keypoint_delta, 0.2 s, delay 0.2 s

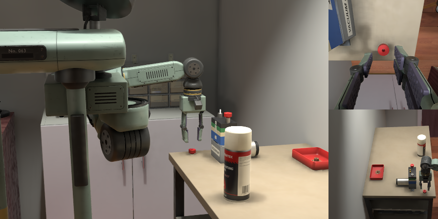R 98 419 1583, 0 100 0, -98 0 -20, 39. Base. Camera 486, 0 20 98, 100 1 0

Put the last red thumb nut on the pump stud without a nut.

R500503500500500500500501500
